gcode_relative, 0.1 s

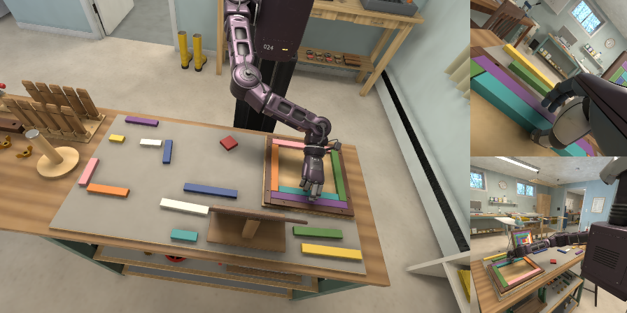R 605 150 48, 34 -1 -94, 94 -1 34, 33, tips 12 16 105, 20 61 105, 5 61 105, -8 34 55, -18 33 50. Base. Camera 957 -102 665, -59 1 -81, -11 99 9

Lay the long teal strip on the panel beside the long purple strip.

G91 G1 X0.3 Y0.0 Z-0.2 A0.0 B0.0 C0.0 S29.4
